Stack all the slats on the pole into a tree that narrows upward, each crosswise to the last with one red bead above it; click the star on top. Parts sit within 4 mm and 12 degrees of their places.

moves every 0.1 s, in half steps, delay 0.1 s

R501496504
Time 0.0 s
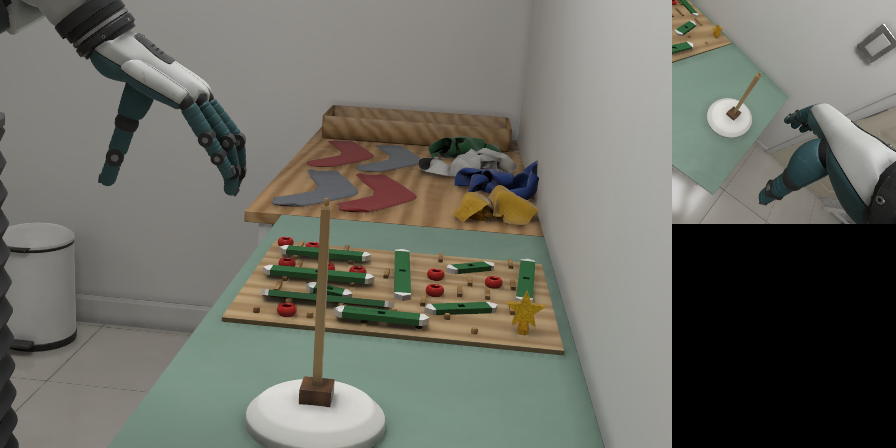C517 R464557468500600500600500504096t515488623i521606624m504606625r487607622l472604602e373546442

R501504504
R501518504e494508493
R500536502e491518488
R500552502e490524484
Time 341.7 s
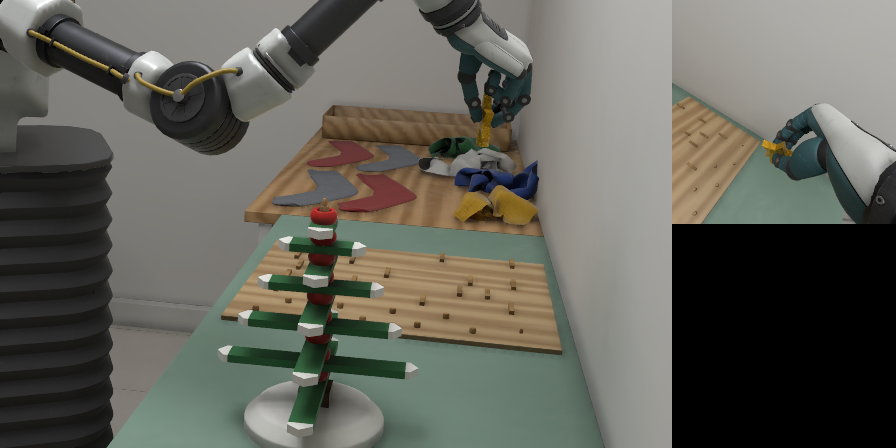C517 R547548532500594535600500501005t515536624i524555626m506556625r489543556l478542551e458550528

B444483473
B447484474
B452486477
B459488480
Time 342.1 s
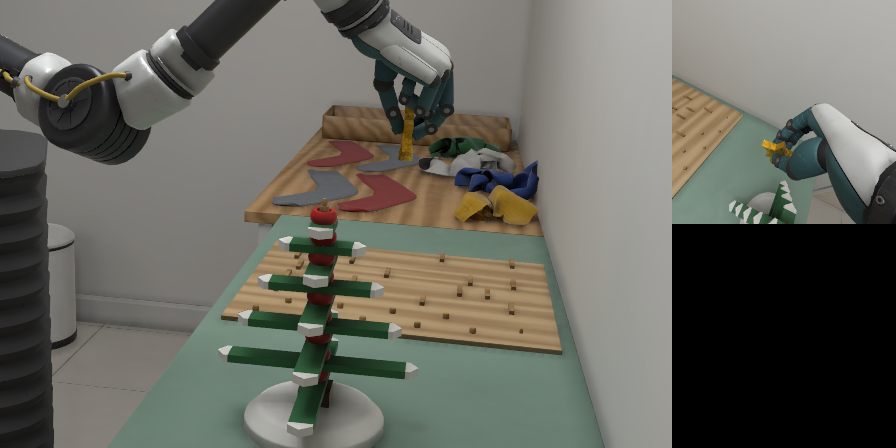C517 R521548505503594535600500494005t515536624i524555626m506556625r489543556l478542551e433550508

B467490484
B476492488
B485495493
hold
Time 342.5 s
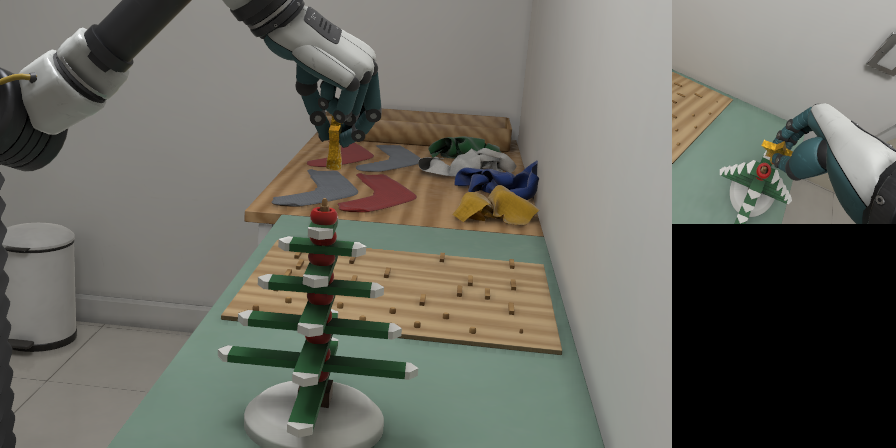C517 R502548488505594534599499489005t515536624i524555626m506556625r489543556l478542551e416550496

hold
hold
hold
hold
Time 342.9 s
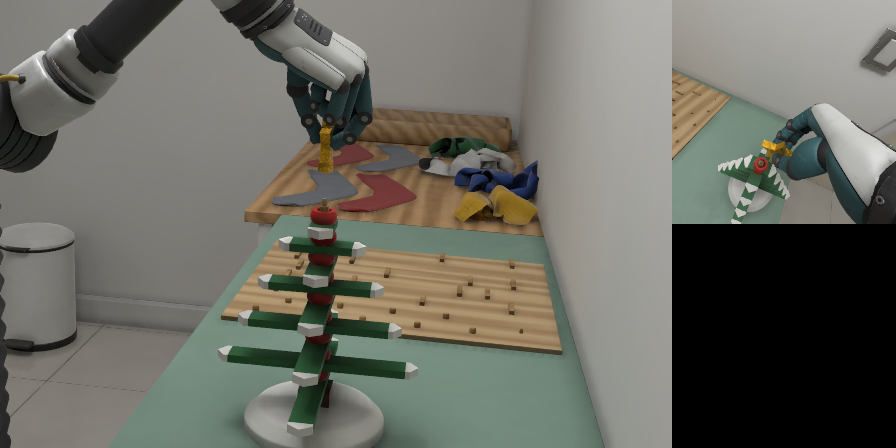C517 R502548487504594534599500488005t515536624i524555626m506556625r489543556l478542551e414550495

R493494497500500500500
hold
hold
R499502513500500498500
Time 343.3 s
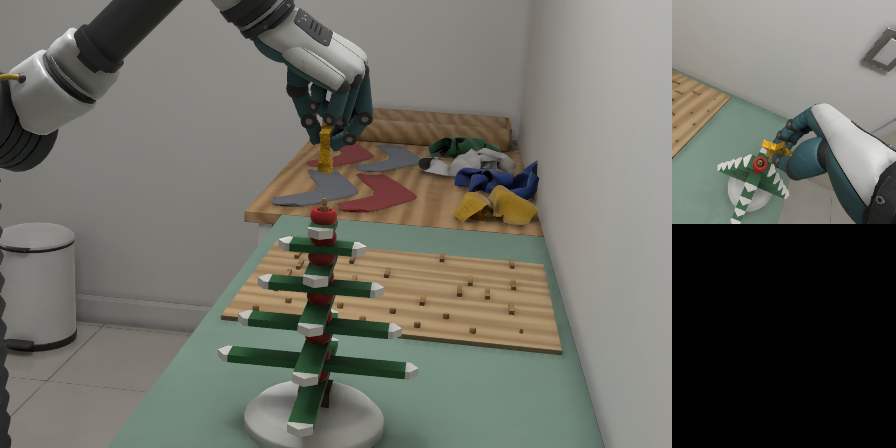C517 R502548487504594534599500488005t515536624i524555626m506556625r489543556l478542551e414550495

R496508519
R495518524499500496500
R495526524
R497528515
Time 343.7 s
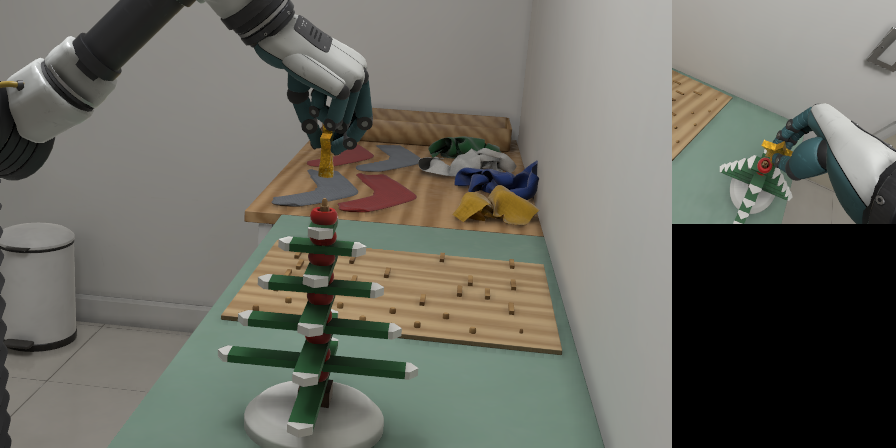C517 R502551490505594534599499488005t515536624i524555626m506556625r489543556l478542551e412553494

R497524507
R499518502
R496514501
R496506501
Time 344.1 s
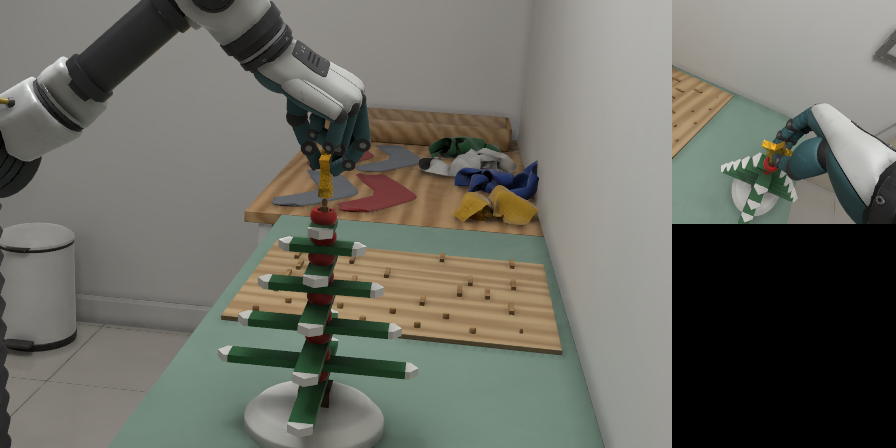C517 R502557492506594534599498488005t515536624i524555626m506556625r489543556l478542551e409557493

hold
hold
hold
R498498500t503524490i497487494m499489494
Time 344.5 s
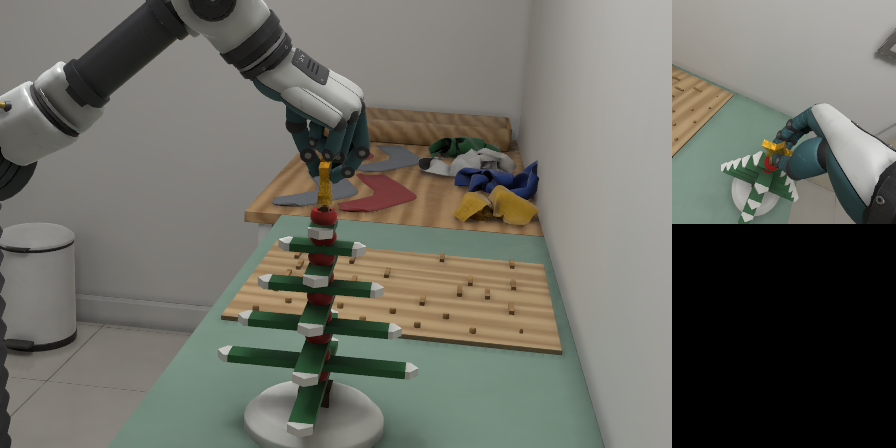C517 R502558492506594534599498488005t516536624i524555626m506556625r489543556l478542551e409557493

R498500500t503526489i496486494m499488494
R497506503t503527489i496486494m499487494
R497508503
R496512501
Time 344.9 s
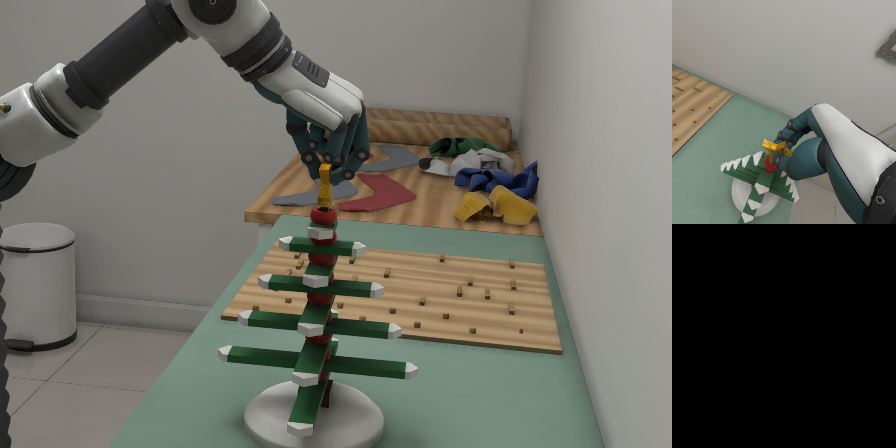C517 R502559492506594534599498488004t515536624i523555625m506555625r489543556l478542551e409557493

R498516500m499487493
R498518500
R498522500
R498520500500500502500
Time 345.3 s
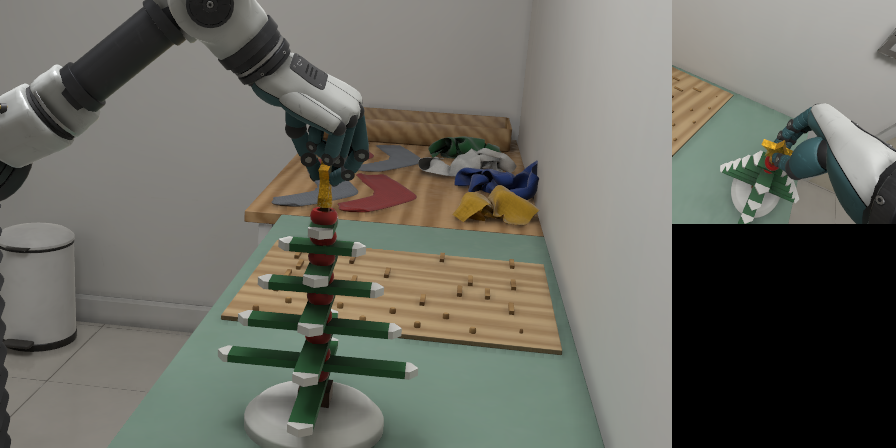C517 R502559492507594534599497488004t516536624i523555625m508555625r489543556l478542551e408558492

hold
hold
R499512502
R499506502
R499502502
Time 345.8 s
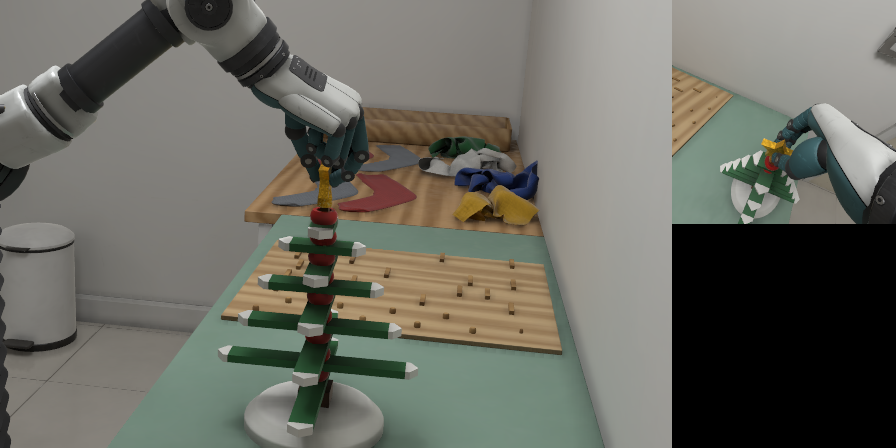C517 R502559492507594534599496488004t517536624i523555625m508555625r489543556l478542551e408558492

R498498500
R496496501
hold
hold
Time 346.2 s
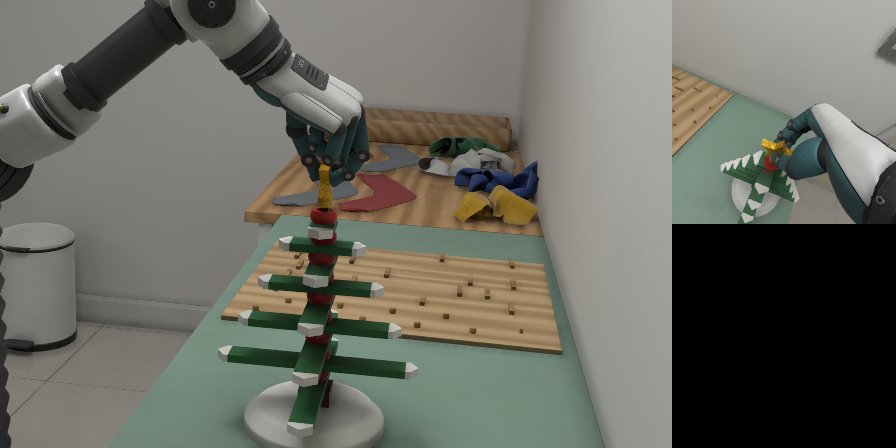C517 R502559492506594534599498489004t517536624i523555625m508555625r489543556l478542551e408558492

Rt501520492i499489496m498491496
Rt500515495i499492497m498493497
Rt500512496i499493498m498495498
Rt499509497i499494498m499495498
R498496500t499508497i499495498m499496498
R499494502t499506498m500497498r500500501l501499501
R497492503t499506499i499496499m500497499r500499502l501499502
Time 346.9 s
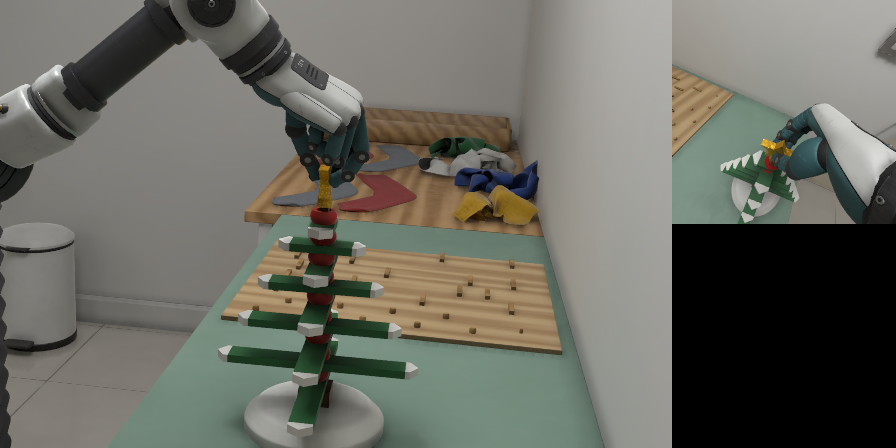C517 R502559491506594534599498488005t516535624i524556626m507556626r489543556l478542551e408558492

R496488501t499505499i500497499m500498499r500499503l501499503
R496486501r500499503
R497486503r500499503l501499502
R497488503t500504499i499497499l500499502
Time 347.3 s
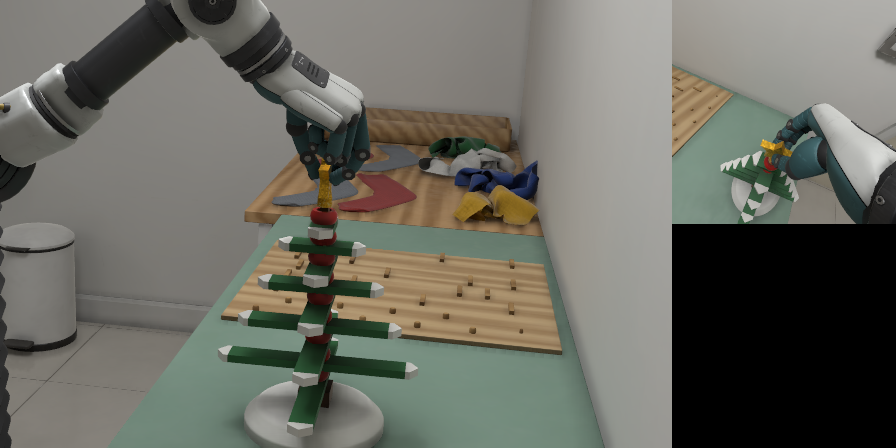C517 R502558491506594534599498488006t516534625i524556626m507556625r490542559l478541553e408557493

R497488503r500500502
Rt501504499r500500502l500500502
hold
hold
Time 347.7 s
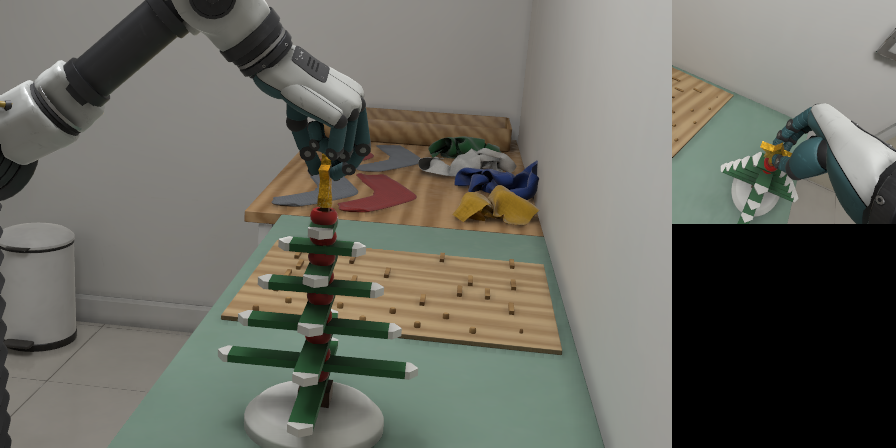C517 R502557491506594534599498488007t515534625i524556626m507556625r490541561l478540556e409557493

Rt501502500i500499500m500499500
Rt499500500i500501500m500500501r500500499l500500499
Rt500498500i500502500m500502500
Rt500496500i500504500m500504500
Rt500490500i500511500m500511499r500500501l500500501
Rt500480499i500521499m500521499r500500502
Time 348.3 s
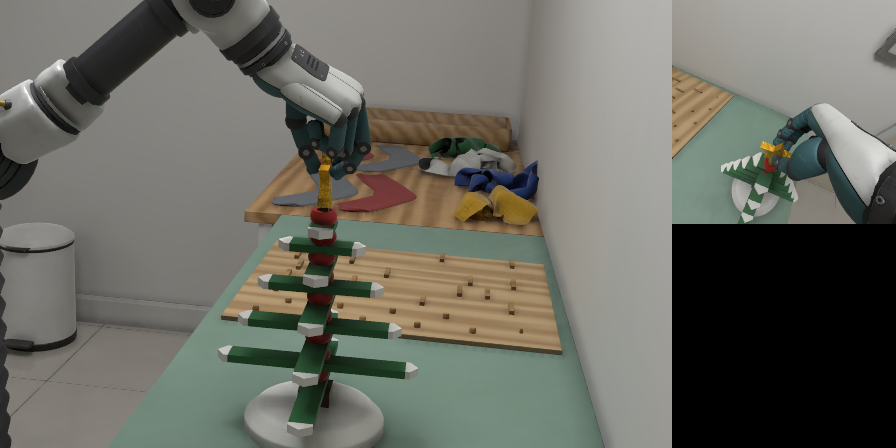C517 R502557492506594534599498488011t515532625i524558626m507558626r490541561l478540556e409557493

Rt500472499i500530499m500525500r500499503l501499503
Ri500524499m500524500r500499503
Rr500500502l501500502
Rr500500502
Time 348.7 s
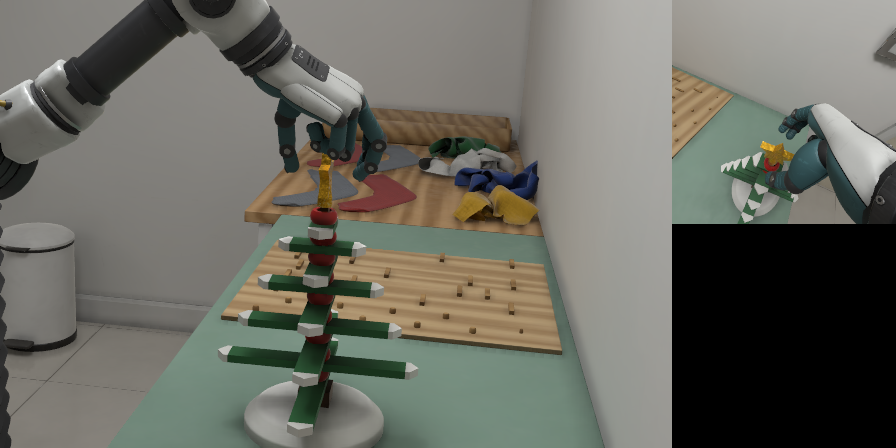C517 R502557492506594534599498488066t515506625i524588625m507585626r490540564l478539558e409557493

Rt500499500r500500501l500500501
hold
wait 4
R496488501
R496472501
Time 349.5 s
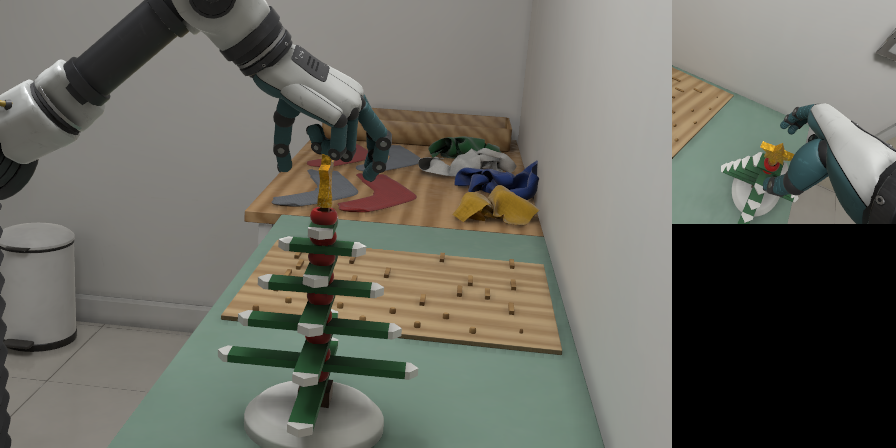C517 R502557492506594534599498488075t515502624i524592625m507592625r490540566l478539560e409557493

R497454503
R493440506
R478440513
R458448524
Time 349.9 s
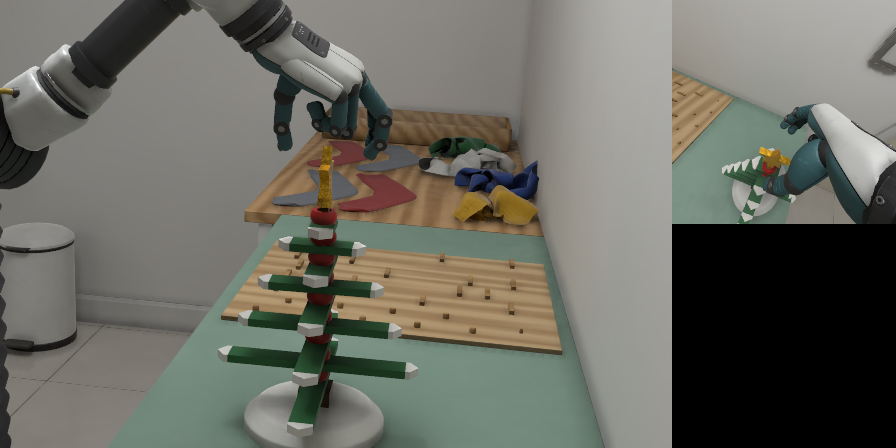C517 R501550492506594534599498488075t515502624i524592625m507592625r490540566l478539560e412553494

R438458535
R425462540
R418462546
R419462548
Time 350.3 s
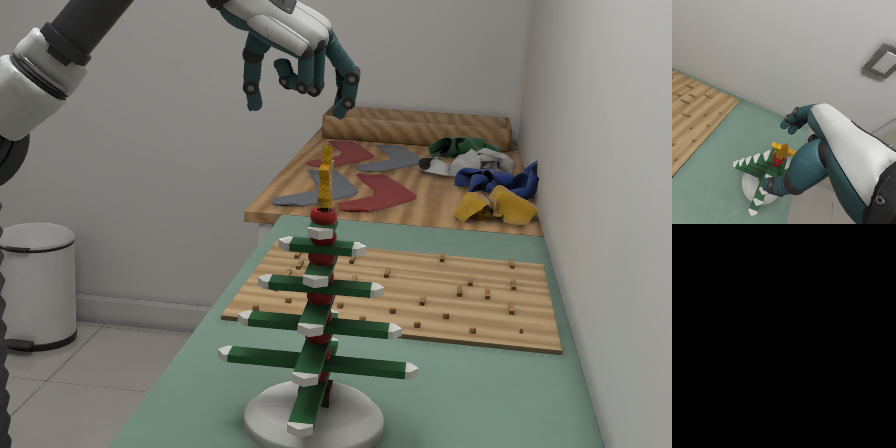C517 R491541497507594534599497488075t515502624i524592625m507592625r490540566l478539560e406553488

R430468543
R448476533
R468484520
R486490509
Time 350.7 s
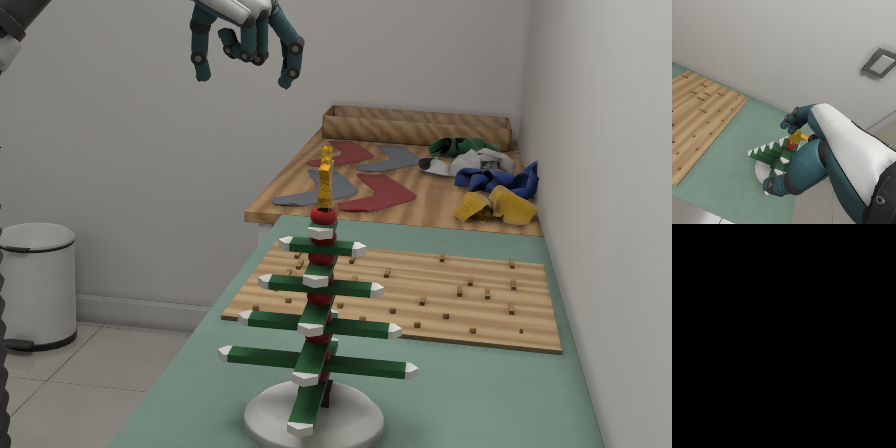C517 R477535505507594534599497488075t515502624i524592625m507592625r490540566l478539560e394547476

hold
hold
hold
hold
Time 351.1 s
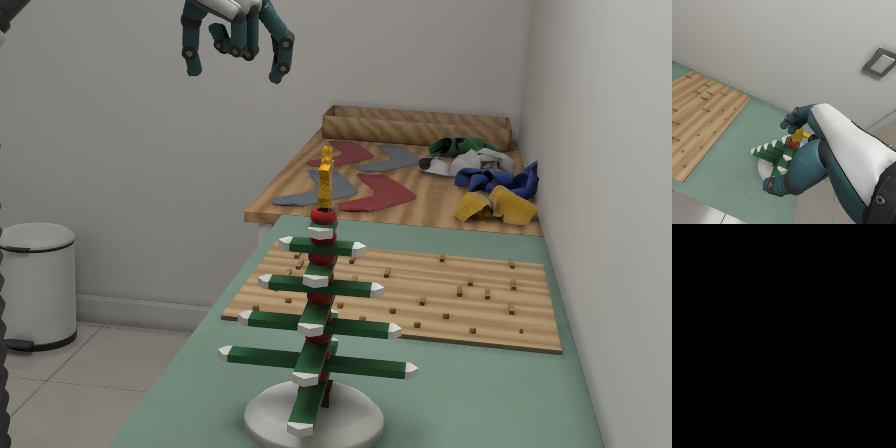C517 R475535506506594534599498488075t515502624i524592625m507592625r490540566l478539560e391545474

hold
hold
hold
hold
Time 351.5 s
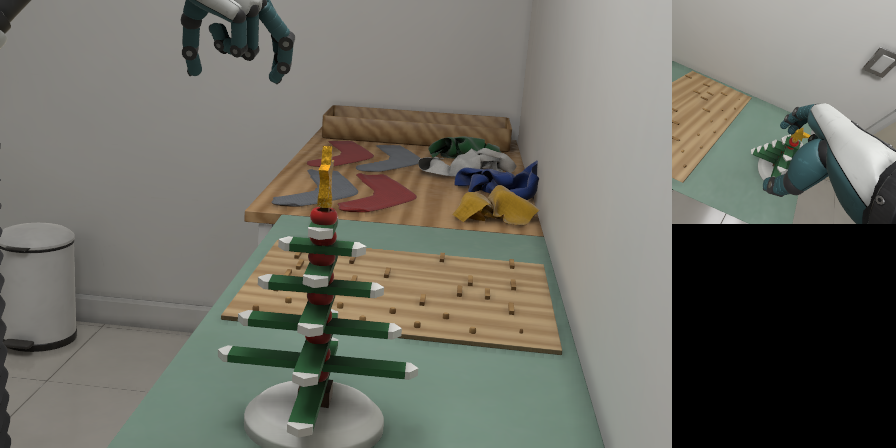C517 R475535506506594534599498488075t515502624i524592625m507592625r490540566l478539560e391545474

hold
hold
hold
hold
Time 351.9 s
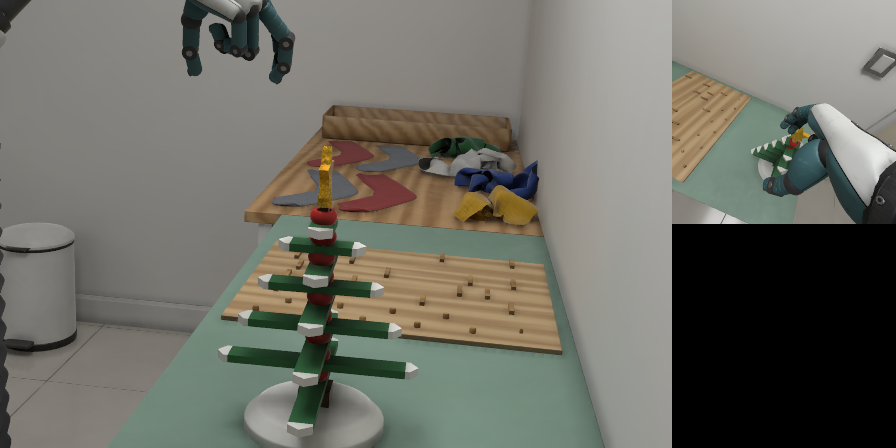C517 R475535506506594534599498488075t515502624i524592625m507592625r490540566l478539560e391545474

done
